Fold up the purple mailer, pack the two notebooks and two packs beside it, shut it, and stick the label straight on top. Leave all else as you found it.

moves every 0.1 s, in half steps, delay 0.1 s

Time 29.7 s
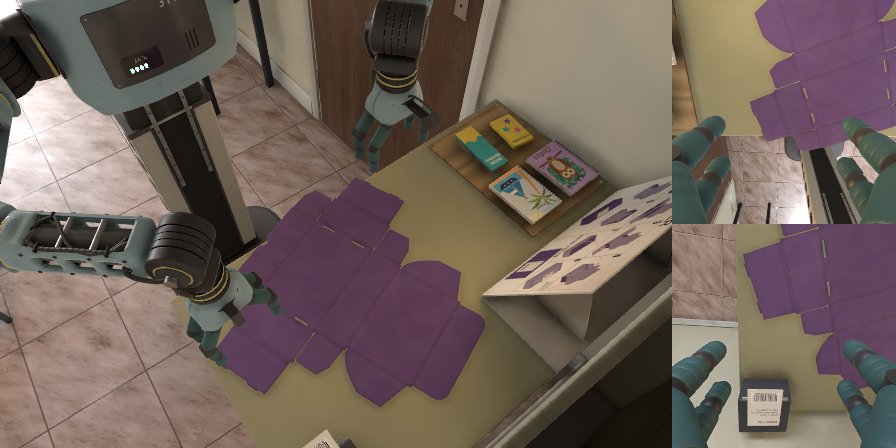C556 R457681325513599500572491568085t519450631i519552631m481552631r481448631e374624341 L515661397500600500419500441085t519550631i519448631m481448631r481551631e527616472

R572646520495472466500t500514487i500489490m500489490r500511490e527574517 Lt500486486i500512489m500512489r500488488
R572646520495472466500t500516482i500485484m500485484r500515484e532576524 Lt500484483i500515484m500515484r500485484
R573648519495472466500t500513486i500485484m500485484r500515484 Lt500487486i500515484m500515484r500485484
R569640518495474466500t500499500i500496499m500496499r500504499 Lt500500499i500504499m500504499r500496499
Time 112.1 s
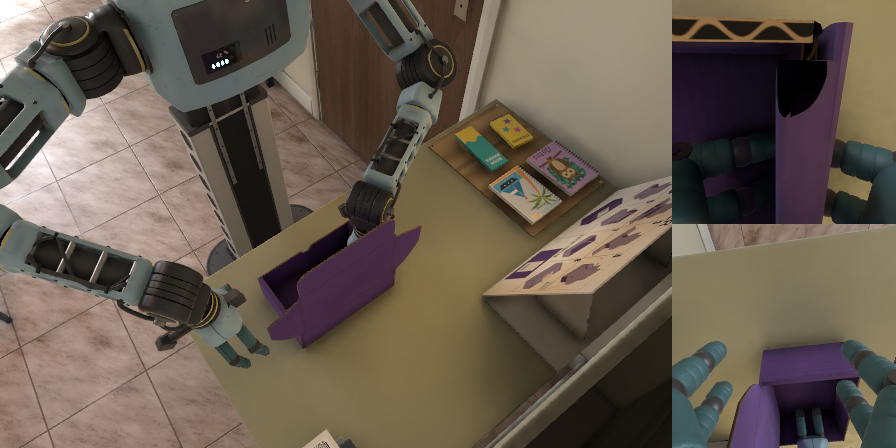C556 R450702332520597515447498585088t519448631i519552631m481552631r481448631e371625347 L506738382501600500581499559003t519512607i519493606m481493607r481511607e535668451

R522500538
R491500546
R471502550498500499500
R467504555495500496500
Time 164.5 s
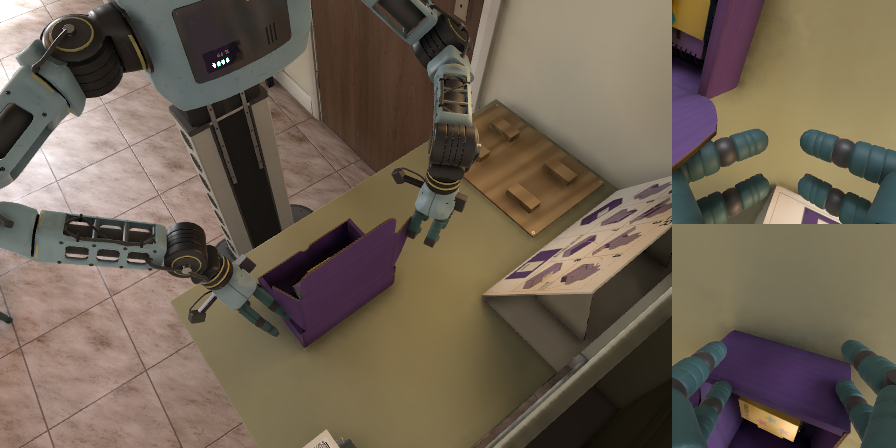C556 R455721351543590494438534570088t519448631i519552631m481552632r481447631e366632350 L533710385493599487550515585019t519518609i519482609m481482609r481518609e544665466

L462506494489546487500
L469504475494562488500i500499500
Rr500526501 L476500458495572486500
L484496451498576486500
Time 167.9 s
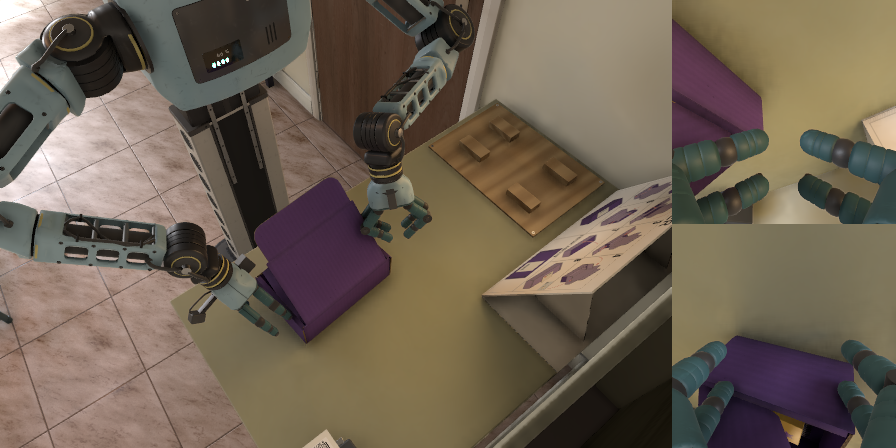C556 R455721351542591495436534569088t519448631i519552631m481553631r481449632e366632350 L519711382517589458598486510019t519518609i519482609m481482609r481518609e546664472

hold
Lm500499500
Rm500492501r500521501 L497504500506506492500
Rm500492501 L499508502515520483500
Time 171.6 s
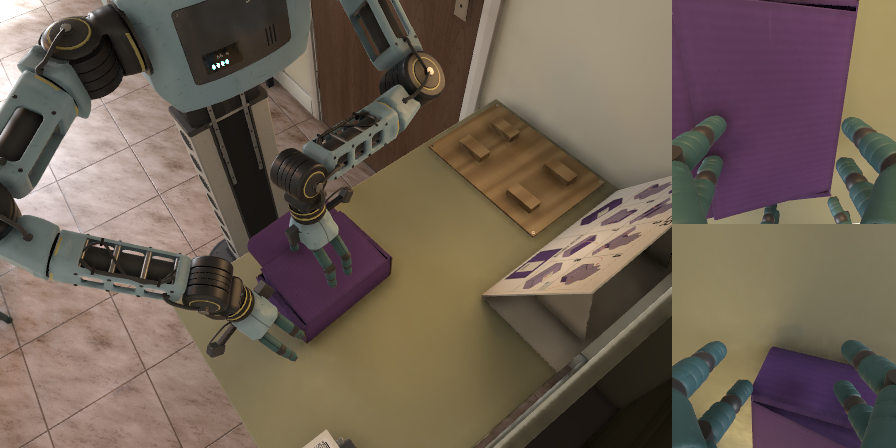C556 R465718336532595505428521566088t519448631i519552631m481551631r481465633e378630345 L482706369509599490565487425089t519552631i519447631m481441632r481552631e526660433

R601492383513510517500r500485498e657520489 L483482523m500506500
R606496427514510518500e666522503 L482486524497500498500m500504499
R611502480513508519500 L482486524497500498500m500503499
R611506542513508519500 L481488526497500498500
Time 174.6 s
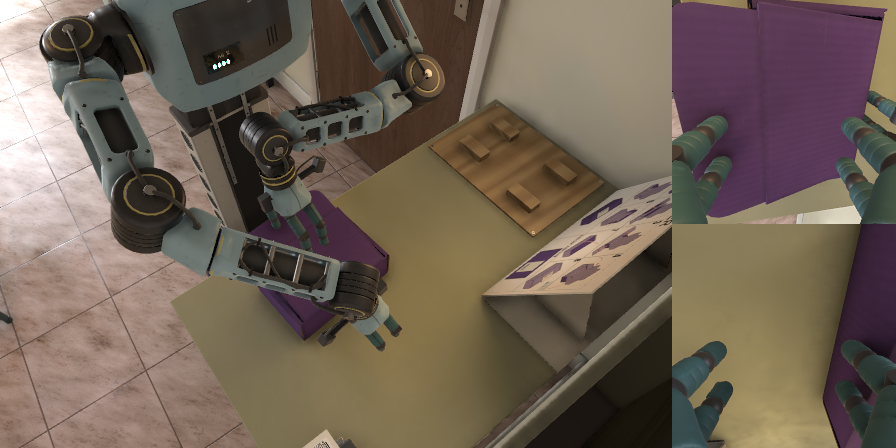C556 R503721345510597520434491575088t519448631i519552631m481552631r481448631e429637350 L472702381514598484564478426087t519552631i519448631m481448631r481552631e526661434

L493540510m500501500
L497530508497500498500
L498518506
Li500500501
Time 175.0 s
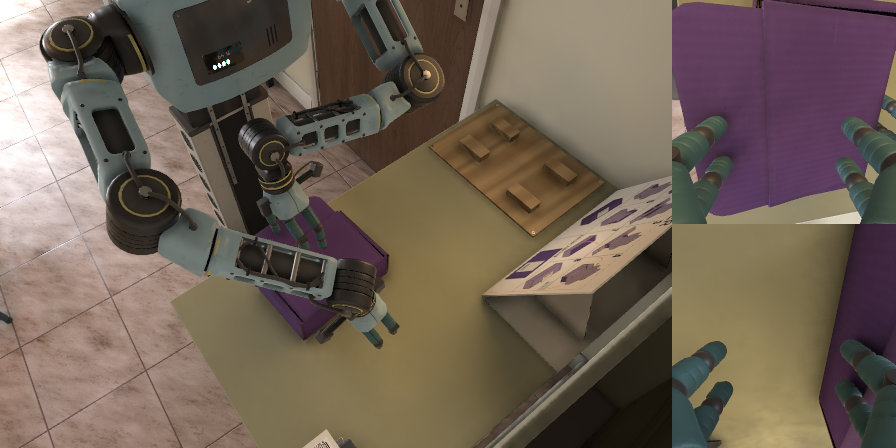C556 R502721346510597520434491574087t519448631i519551631m481552631r481448631e428637349 L471707383515597482563476426088t519552631i519448631m481448631r481552631e526661434

Ri500501500 Lm500499500
hold
hold
Ri500502499 L496518505494500495500
L495534506488502489500
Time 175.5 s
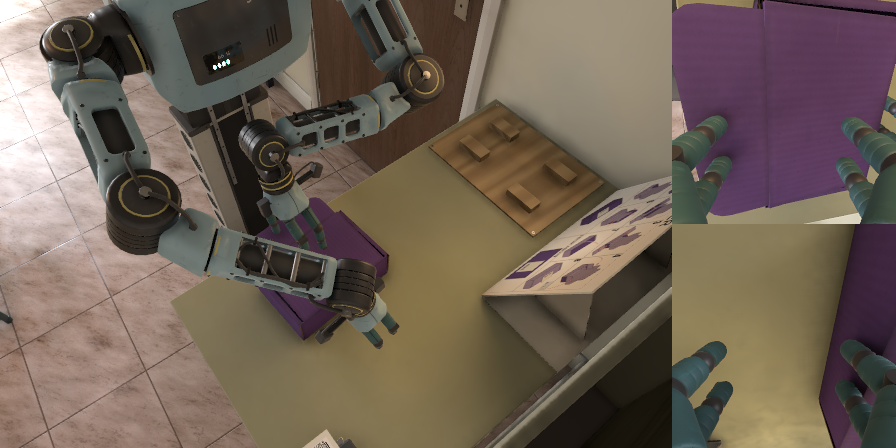C556 R502721346510597520434491574087t519448631i519551631m481552631r481448631e428637349 L471708383516597481563476426088t519552631i519448631m481448631r481552631e526662435

L496542505482502484500
L499538502479502482500
L506530495479500482500
Ri500501500 L513524485479500482500
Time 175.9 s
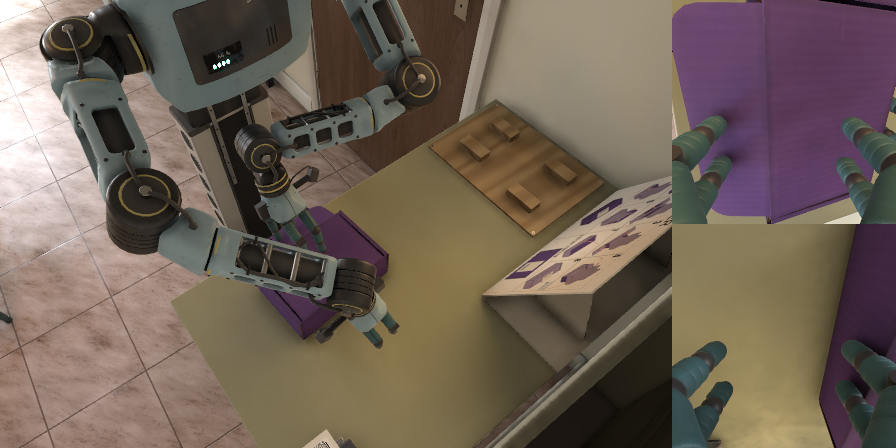C556 R502721346510597520434491574088t519448631i519552631m481552631r481448631e428637349 L471713383523593473560464429088t519552631i519448631m481448631r481552631e525663435

L521512478482500484500i500500499m500501500
R500500503 L525502473484500488500i500501500
L521498478489500492500
Ri500505500 Li500505501m500505501
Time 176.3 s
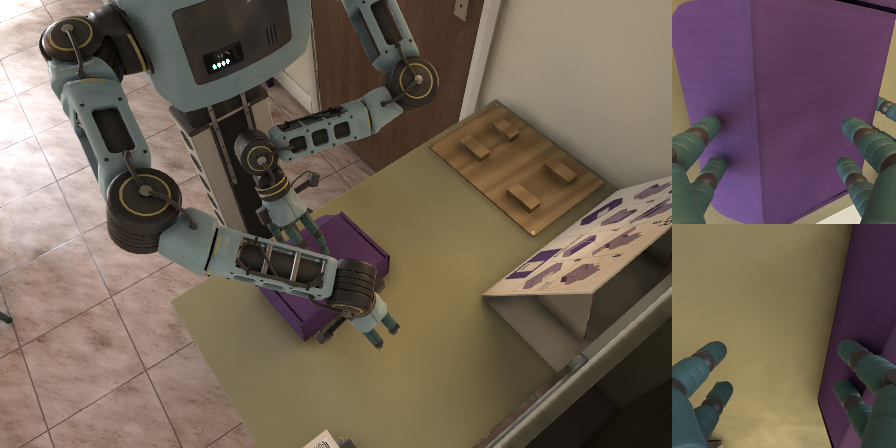C556 R502721346510597520434492574084t519448631i519548631m481549632r481448631e428637350 L473715380529589465557455432093t519552631i519443630m481443630r481552631e524663434

Rm500504499 Li500508502m500508502
Ri500508499m500505499 Li500510502m500510502
Ri500509499m500506499 Li500511502m500511502
Ri500511498 Li500513503m500513503
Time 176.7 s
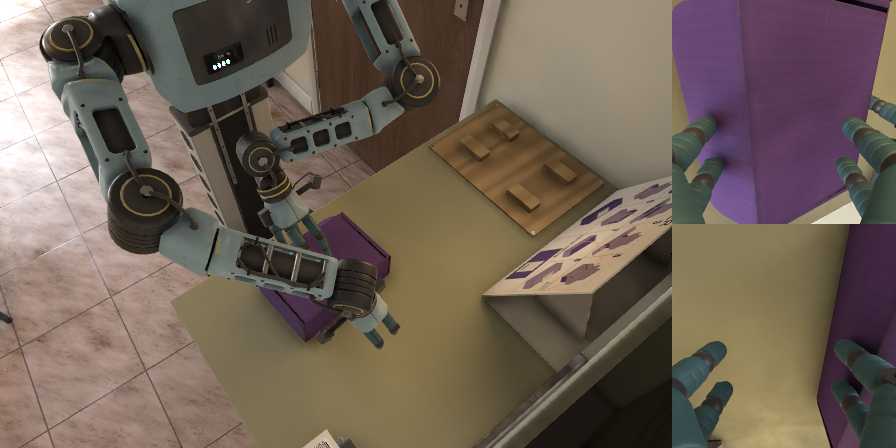C556 R503721346510597520434491574082t519448631i519547632m481548632r481448631e428637350 L474715379530588464557453432095t519552631i519441629m481441630r481552631e525662434

Ri500512498m500507498 Li500514503m500514503
Rm500508498 Li500515503m500515503
Ri500513497m500508498 Li500515502m500514502
Rm500508498 Lm500513502
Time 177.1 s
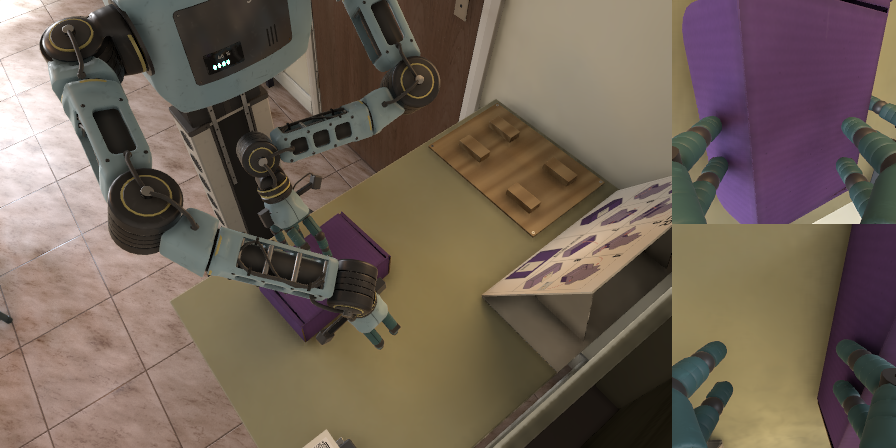C556 R503721346510597520434491574085t519448631i519549632m481550631r481448631e428637350 L474715379530588464557453433090t519552631i519445631m481446631r481552631e525662434

Ri500512497m500508498 Li500513501m500512501
Ri500512497
Lm500511501
Ri500512497m500508499
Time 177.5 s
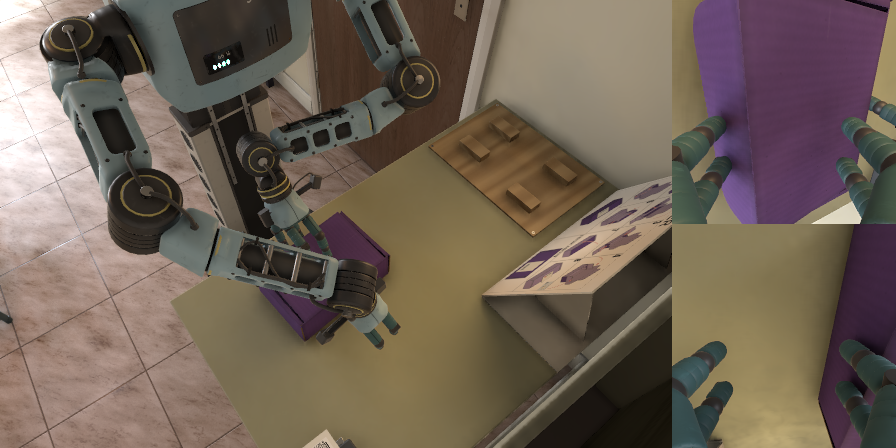C556 R503721346510597520434491574087t519448631i519551632m481551631r481448631e428637350 L474715379530588464557453433088t519552631i519448631m481448631r481552631e525662434

L504496498
L504492498
Ri500512496 L504486498
L505480496
L508474493
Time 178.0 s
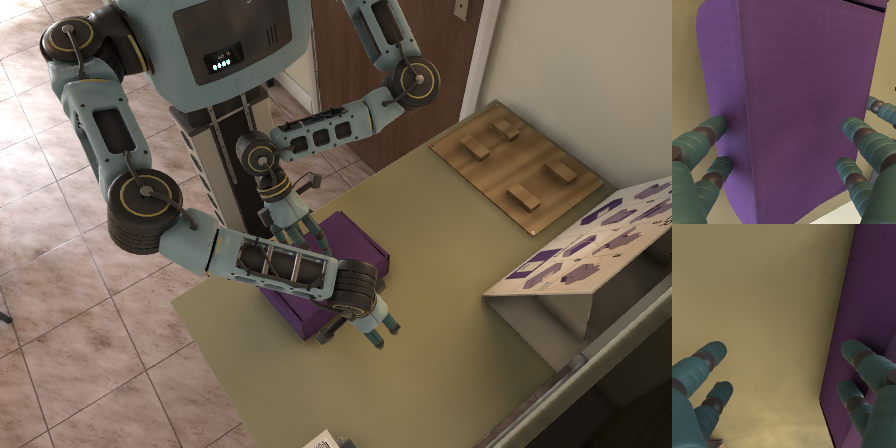C556 R503721346510597520434492574088t519448631i519552631m481553631r481448631e428637350 L474714379530588464557452433087t519552631i519449631m481449631r481552631e525662434

Rm500506499 L512472491500498500500m500508500
L513470489i500509501
Ri500510498 L512478491500500500500i500508502
Rm500505499 Lm500507501
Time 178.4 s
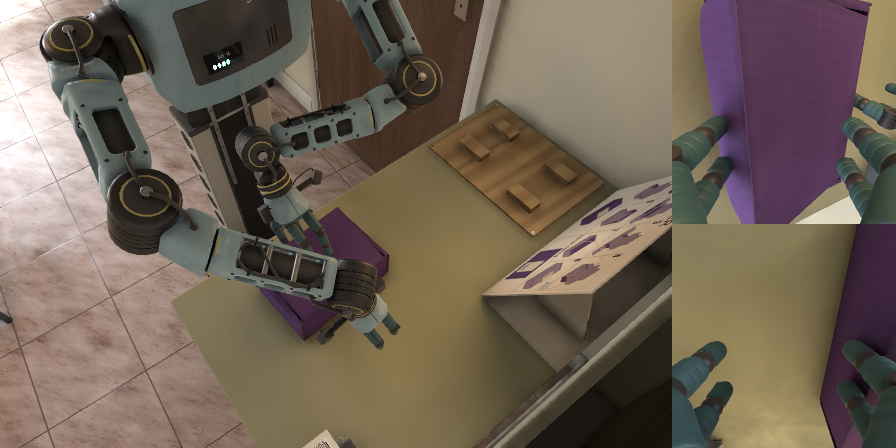C556 R503721346511597520434492574088t519448631i519553630m481553631r481448631e428637350 L475710378530588464557453433086t519552631i519449631m481450631r481552631e526661433

hold
Ri500510498
Li500509501
Lm500508501
Ri500509498 L505492496498498499500
Rm500505499 L508474493502500501500
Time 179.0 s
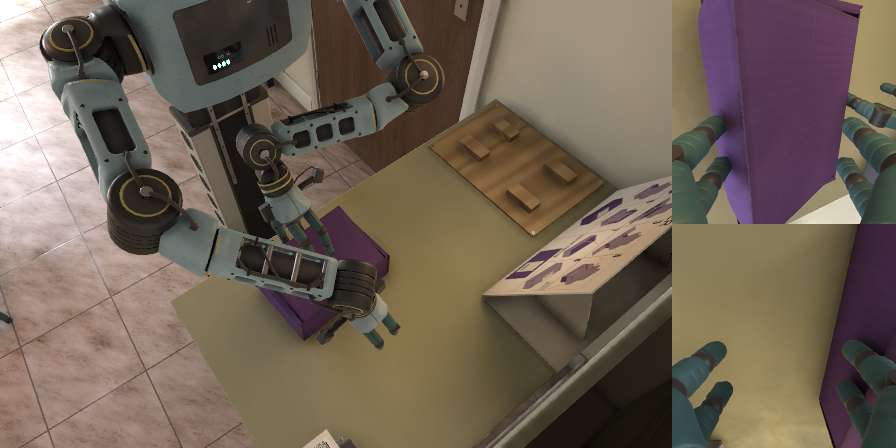C556 R503721346510597520434492574088t519448631i519553631m481553631r481448631e428637350 L475709378530589465557454432088t519552631i519448632m481448631r481552631e526660433

L510456490504500505500
L514456488505500506500
L516466485507500508500
L519482481508500509500i500508500m500506501
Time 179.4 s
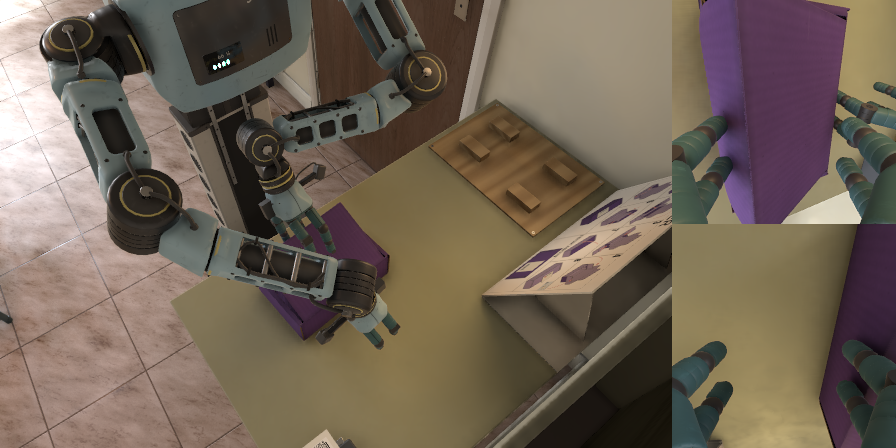C556 R503721346510597520434492574088t519448631i519553631m481553631r481448631e428637350 L476704377528590467558457431087t519552631i519449632m481449631r481552631e527658432

Ri500508498 L518492479508500509500i500507500
Rm500504499 L515498483507500508500i500506500
Li500505501m500504501
Li500504501m500503501
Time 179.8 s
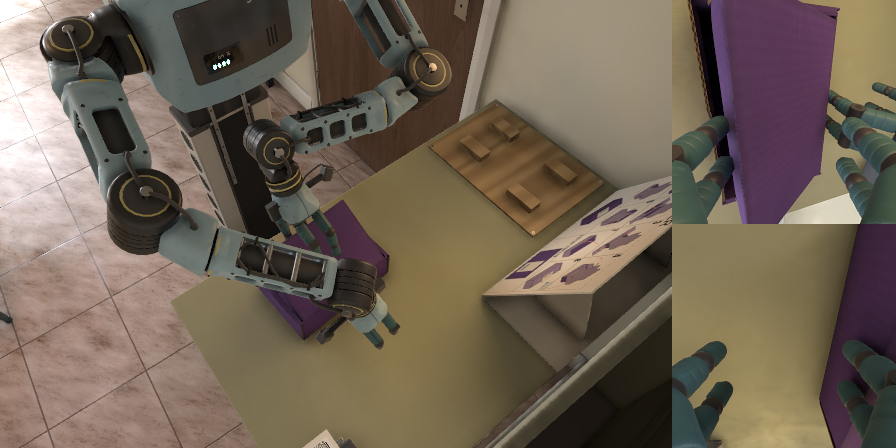C556 R503721346510597520434492574089t519448631i519553631m481553631r481448631e428637350 L478702374523593472560464429085t519552631i519451631m481451631r481552631e528657432

Ri500507498 Li500503501
Lm500502500
Li500503500
Rm500503499 L502504501m500502500
L500522503503498500500i500503500m500502500
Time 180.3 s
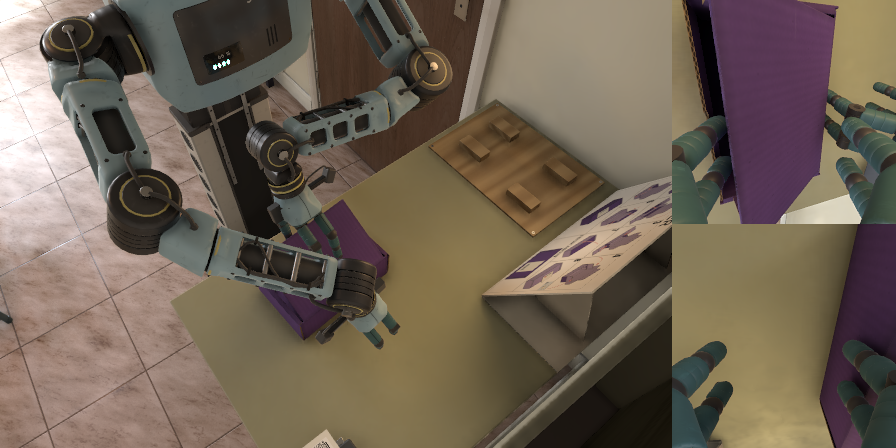C556 R503721346510597520434492574089t519448631i519553631m481553631r481448631e428637350 L479702373522594473560465428086t519552631i519449631m481450631r481552631e529657432

Ri500506499 L499538504506498505500m500502500
Rm500502500 L499546504511498508500i500503501m500502500
L499544504515500513500i500503501m500502500
Ri500506499 L498536506520500517500
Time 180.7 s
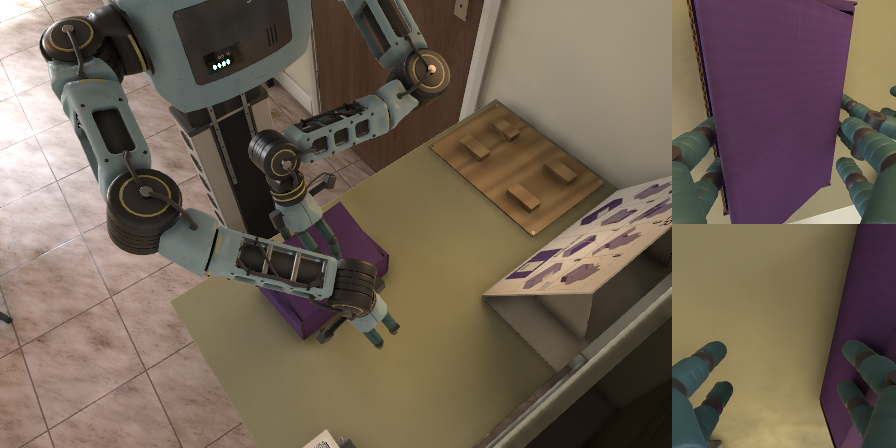C556 R502721346510597520434492574089t519448631i519553631m481553631r481448631e428637350 L478707374519595477562470427088t519552631i519448631m481448631r481552631e528658433

L497528508523500519500
L492518511523500519500
Ri500505499 L489510515520500517500m500503501
Rm500501500 L491506513513500512500
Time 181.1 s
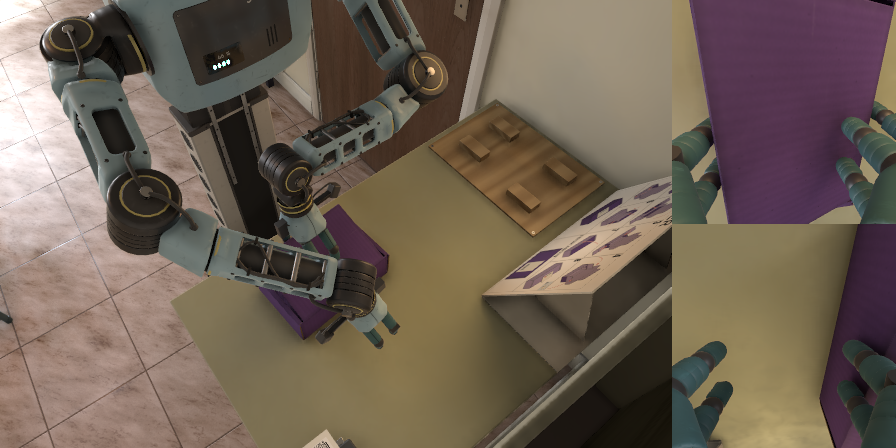C556 R503721346510597520434492574089t519448631i519553631m481553631r481448631e428637349 L477712375510599489564486424088t519552631i519448631m481448631r481552631e527660434

hold
Ri500503499m500499500 Lm500501500
Rm500498500 Lm500499500
Ri500502499 Li500501500m500498500r500499500
Ri500501499
L500500503502500501500t500499500i500500499
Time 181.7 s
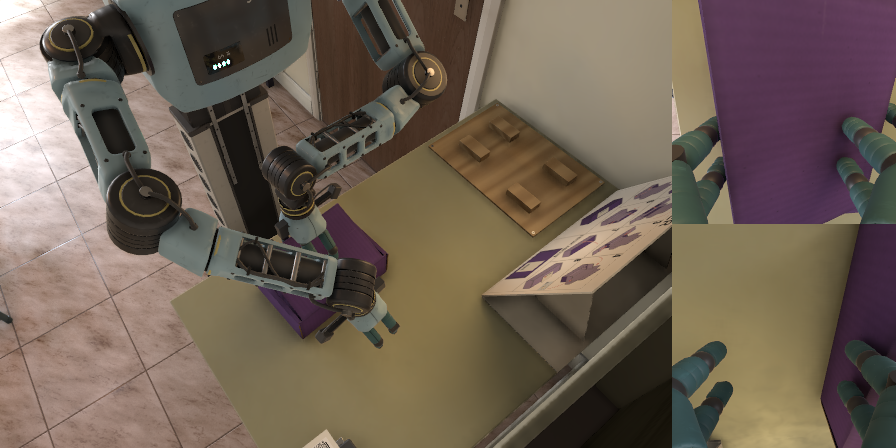C556 R502721346510597520434491574090t519448631i519555630m481553631r481448631e428637349 L476712377506600493564491424086t519553631i519450632m481449631r481553631e527661434

Ri500499500 L500502503507500508500r500498500
L499506504515500513500i500499500
Ri500499501 L499508504518500516500
Ri500498501 L499510504517500515500i500498500
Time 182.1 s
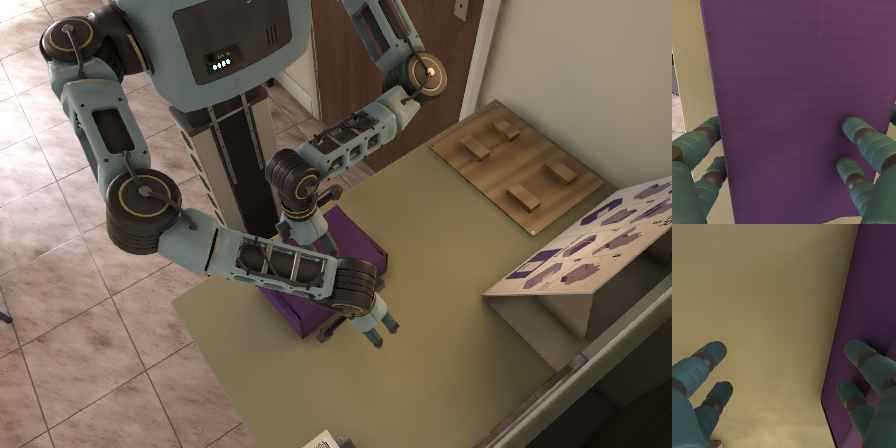C556 R502721346510597520434491574090t519448631i519554630m481552631r481448631e428637349 L476713377502600498564497424087t518553631i519449631m481448632r481553631e527661434

L499510504513500512500
L498510503512500511500
Ri500499500 L498508503t500498501r500498501
hold
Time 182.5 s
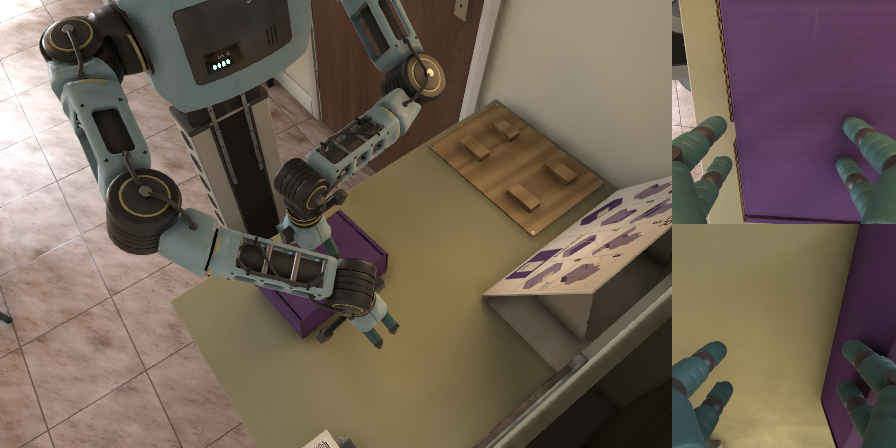C556 R502721346510597520434491574088t519448631i519553631m481552631r481448631e428637349 L476714377496600505564506424089t518553631i519448631m481448632r481553631e526661434

L498506503503500502500
Lt500497500
Lt500496500r500497500
hold
R500496500 L499502504r500497501
R502482497 L499486504r500497501
R506464492 L499470504t500497501
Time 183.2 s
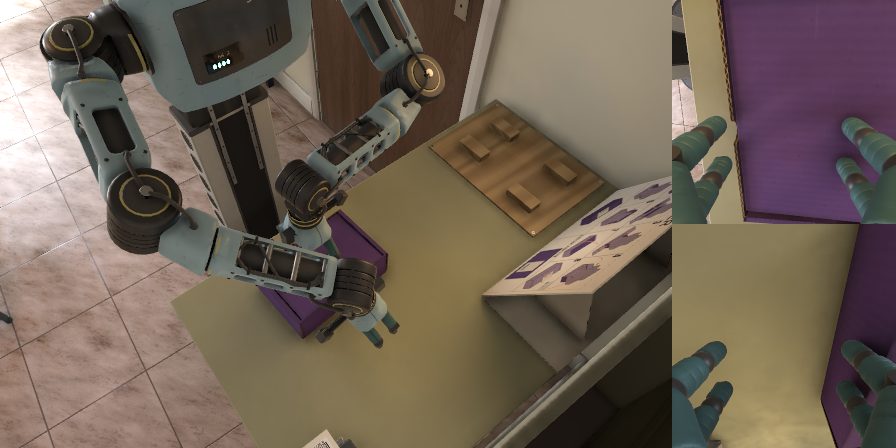C556 R502721346510597520434491574088t519448631i519552631m481552631r481448631e428637350 L476714377495600505564507424088t518552631i519448631m481448632r481553631e526661434

R508436493 L498454503t500500501
R505422496 L498450503t500502500r500501500
R501436498 L499462502
R500462500
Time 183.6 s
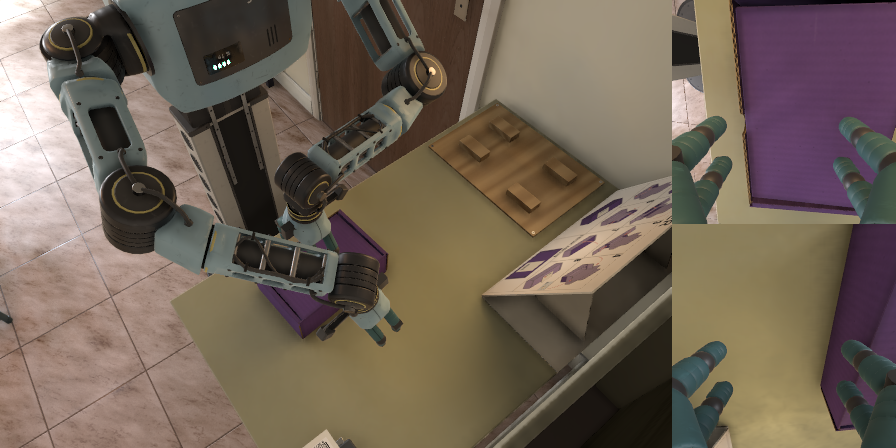C556 R503713345510597520434492575088t519448631i519552631m481552631r481448631e427633348 L476708377494600506564508424086t518551632i519448631m481448632r481550632e527660433

hold
hold
hold
hold
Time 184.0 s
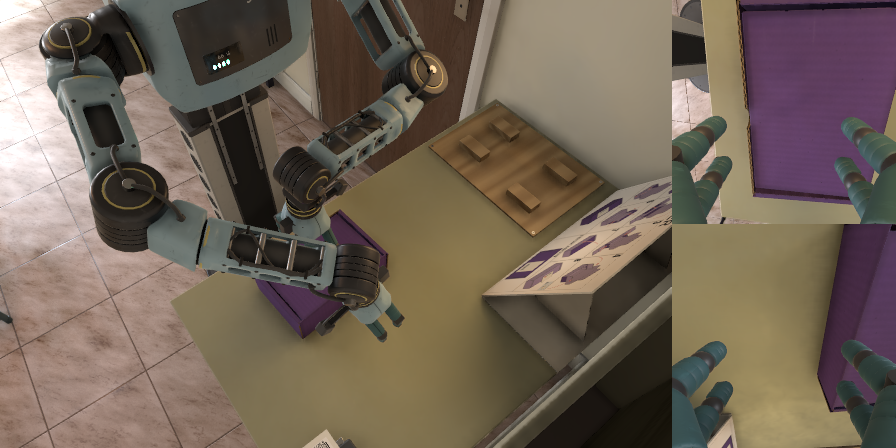C556 R504709344510597520434491574088t519448631i519552631m481552631r481448631e426631348 L476706377494600506564509424088t518552631i519448631m481448632r481551632e527659433

hold
Rt500497500i500503500m500502500r500497500
Rt500493501i500507501m500507501r500492501
Rt500488500i500511500m500511500r500488500
Rt500489500i500511500m500512500r500488500
hold
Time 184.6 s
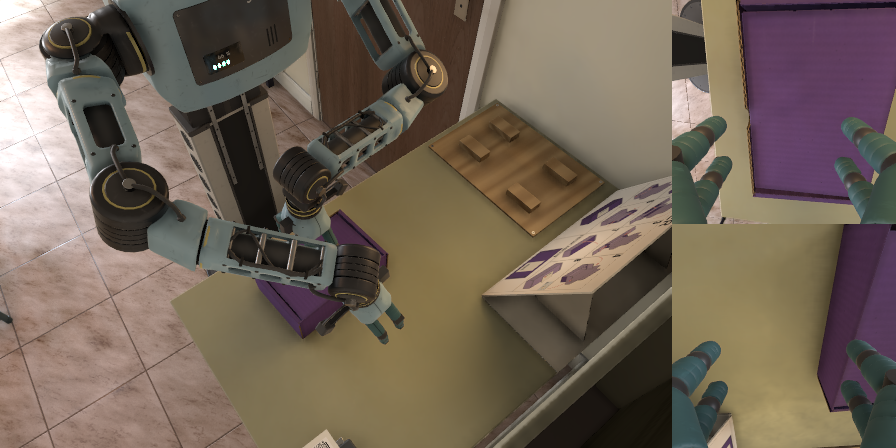C556 R504709344510597520434491574101t519441631i519558632m481558631r481442632e426631348 L476706377494600507564509424088t518552631i519448631m481448632r481551632e527659433

Ri500504500
Rm500501500
hold
R496496499496502499500t500507500i500493500m500493500r500507500 L500498503t500496500i500504500m500504500r500497500
R483488490485506497500t500512500i500488500m500488500r500512500e479474487 L510496500497500498500i500506501r500495501
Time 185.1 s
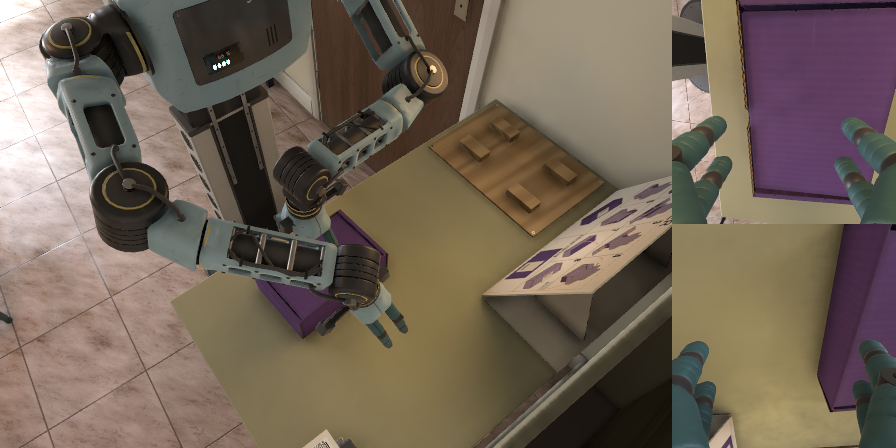C556 R504709344510597520434491574112t519434631i519566631m481566631r481434631e426631348 L476706377494600507564509424088t518552631i519448631m481448632r481551632e527659433

R467480478470510493500t500512500m500488500 L520494497495500496500i500504500r500497500
R457474471461514489500t500511499i500490499m500489499r500510499 L526492495494500495500t500496500i500506500m500505500r500495500
R451472469458516486500t500511500i500489500m500489500r500510500 L529490494492500494500t500492500i500512500m500512500r500489500
R450474466457516484500t500512500i500489500m500489500r500511500 L529490494493500492500t500501500i500499500m500500499r500501499
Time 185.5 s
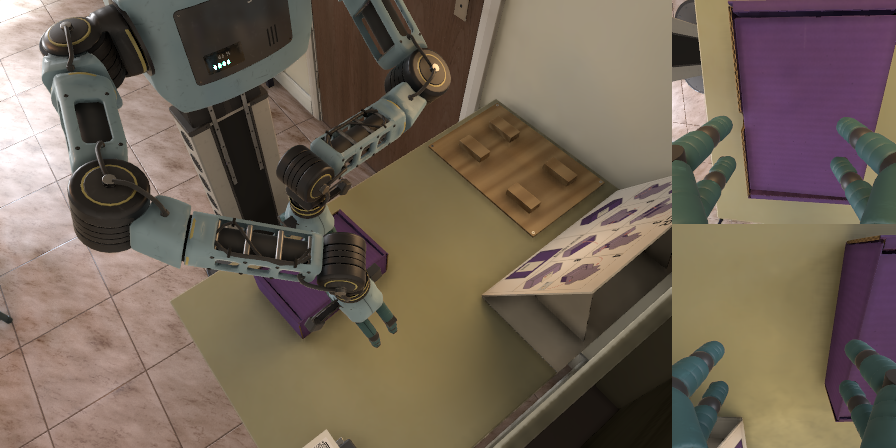C556 R500707341514599507437503578090t519448631i519554631m481554631r481445631e421626345 L478705377496600505564506424079t518548631i519453631m481452631r481547632e528659433

R452476464457516484500t500512500i500488500m500488500r500512500 L529490494493500492500t500503500
R455482460457516481500t500512500i500489500m500489500r500511500 L530492492493500492500m500494500
R458490456457514481500t500512500i500489500m500489500r500511500 L532492494492500494500
R460496453455514480500t500512500i500488500m500488500r500511500 L532492494492500494500r500501500
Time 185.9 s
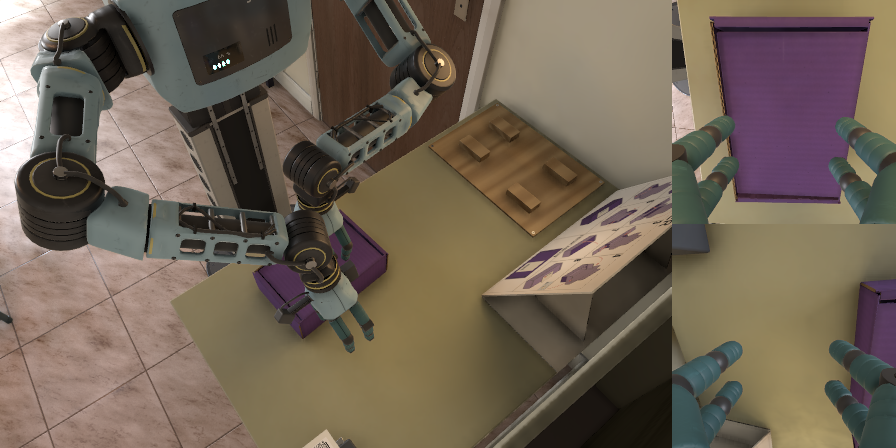C556 R492703334522596482446528579063t519462631i519541631m481541631r481458631e410619342 L483704375500600501564501423078t518548631i519453631m481453631r481547631e531657434

R461500452455512480500t500505500i500488500m500488500r500512500 L531490495492500494500
R462500450457512478500t500504500i500495500m500495500r500506500 L531490495492500494500
R462502450455510477500t500502500i500495500m500495500r500505500 L530490492492500494500
R461502449456510475500t500503499i500496499m500497499r500503499 L530490492493500492500
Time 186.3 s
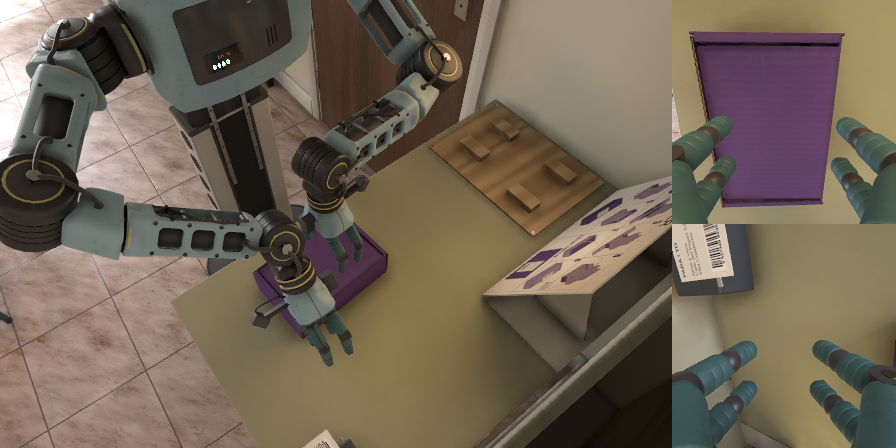C556 R486703325530585458456552573041t519472631i519529631m481529631r481470632e402619341 L488702374503600496564495424079t518548631i519452631m481452631r481548631e534656436

R462504447456508475500t500506499i500490498m500490498r500509498 L529492494493500492500
R463502448456506475500t500502499i500496499m500496499r500504499 L531492495493500492500
R463502448456504475500t500499500i500501500m500501500r500501500 L531490495492500494500
R463502448456502475500t500497501e454552508 L532490494492500494500
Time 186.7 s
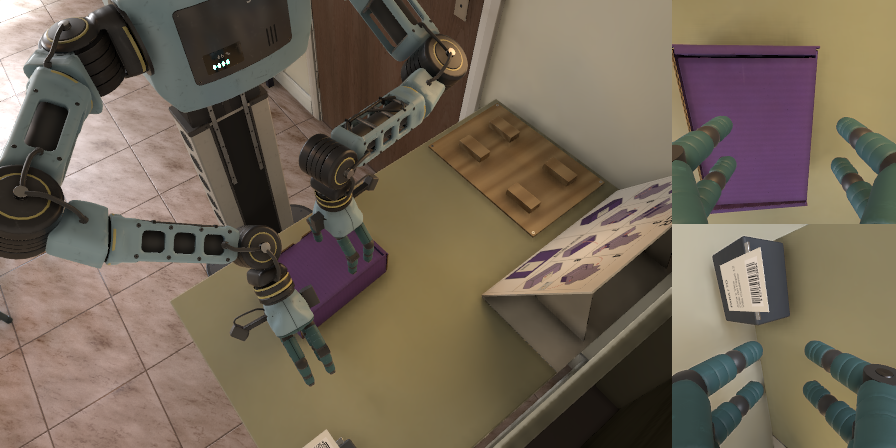C556 R480703316538568438468573560030t519477630i519523630m481523630r481476630e395624341 L493701372506600492564490424080t518548631i519452631m481452631r481548631e536655437

R462504447456500475500m500503501e460552510 L532490494492500494500
R462506447456500475500 L529492494492500494500
R462510447456498475500 L529492494492500494500
R466516448459494475500 L532492494493500492500
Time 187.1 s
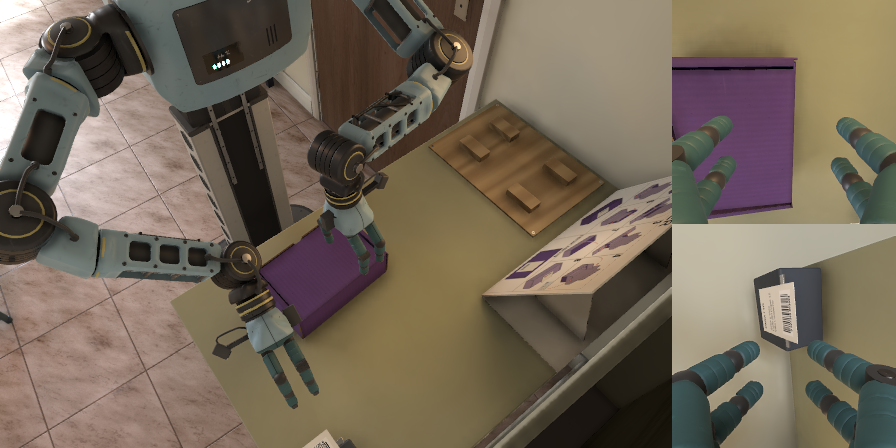C556 R474703307545546424479589542036t519474631i519526631m481526631r481474631e389631342 L498700371510599488564485424080t518548631i519452631m481452631r481548631e538653438

R473526453459492478500e495556514 L532490494493500492500
R482540464461492479500e509572519 L532490494493500492500
R495554479463490480500e532580521 L532490494492500494500
R508562493464488481500 L532490494492500494500
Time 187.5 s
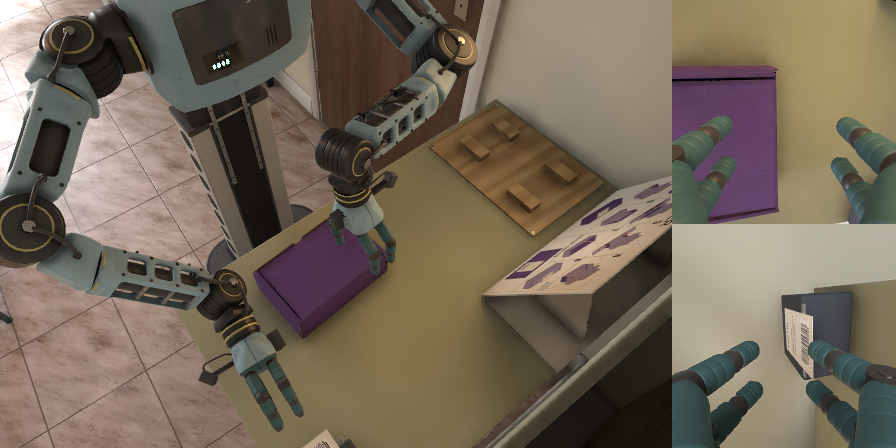C556 R470707298552522417491597520036t519474631i519526631m481526631r481474631e387640344 L503698369513598484563480425080t518548631i519452631m481452631r481548631e540652440

R513560502467488484500 L528492496492500494500
R514542508477492491500 L521494498
R508522509486496495500
hold
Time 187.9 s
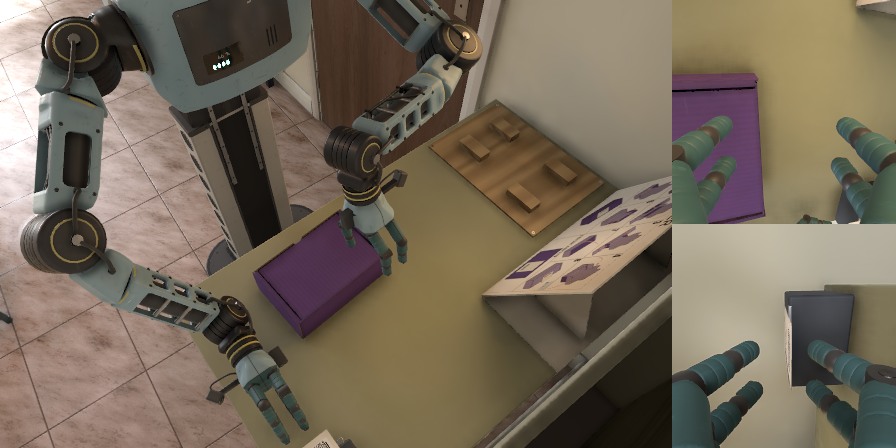C556 R471716297558502419499600502036t519474631i519526631m481526631r481474631e395652348 L508697368516597480562475426080t518548631i519452631m481452631r481548631e542651441

R500500503498500499500
hold
hold
R515500483t500506500i500496500m500495500r500504500
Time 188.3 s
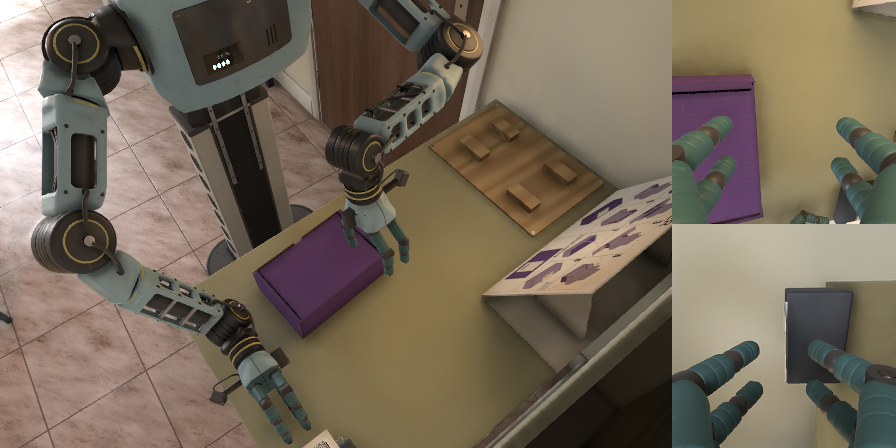C556 R471717297558500419500600500036t519474631i519526631m481526631r481474631e396654349 L508697368517597480562474426080t518548631i519452631m481452631r481548631e543651442

R528500469
R535500459t500506500i500496500m500495500r500504500
R533498462t500506500i500496500m500495500r500504500
R522496474t500506500i500496500m500495500r500504500
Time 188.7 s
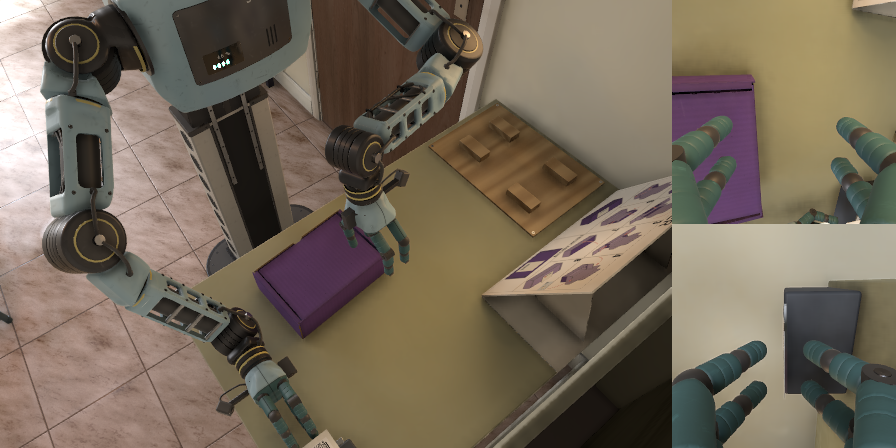C556 R476717292559500419500600500026t519480631i519522631m481521631r481478631e399655350 L508697368517597480562474426080t518548631i519452631m481452631r481548631e543651442

Rt500506500i500496501m500495500r500504501
R502494497t500506500i500496501m500495500r500504501
Rt500506500i500496500m500495500r500504500
R499494502t500506500i500494500m500495500r500506500
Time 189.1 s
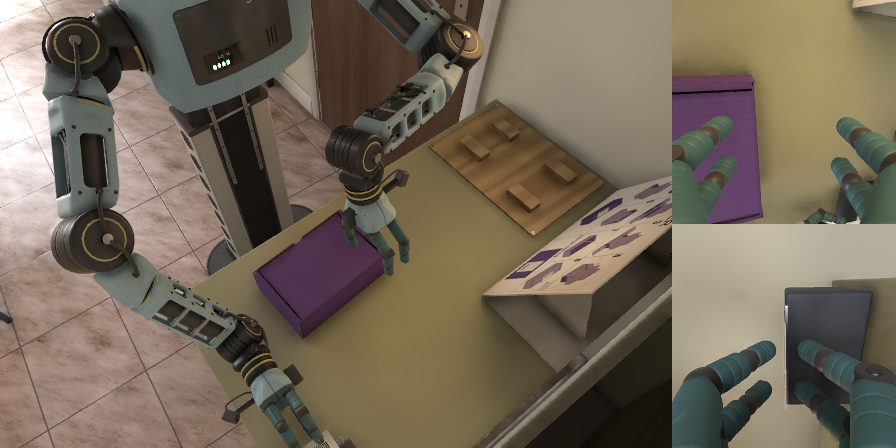C556 R478717290558500419500600500014t519487631i519518631m481516631r481482631e402655350 L508697368517597480562474426080t518548631i519452631m481452631r481548631e543651442

Rt500506500i500494500m500495500r500506500
R500494503t500506500i500495500m500495500r500505500
R500492503i500494500m500495500r500506500
R499480504i500494500m500495500r500506500
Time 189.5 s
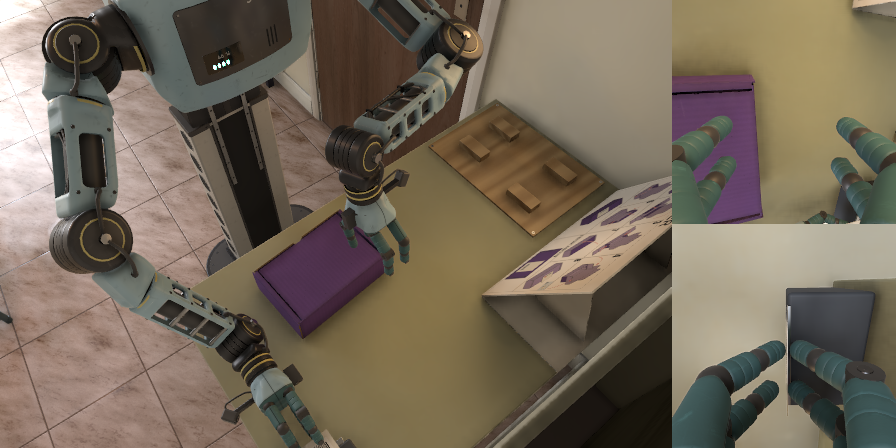C556 R478716290558500419500600500001t519494631i519512631m481510631r481488631e402655350 L509697368517597480562474426080t518548631i519452631m481452631r481548631e543651442

R498462506i500494500m500495500r500506500
R495432516t500502499i500496499m500497499r500503499
R493412537500498500500t500507497i500492496m500492496r500507496e450440473
R490424582502498501500t500511494i500485492m500486492r500513492
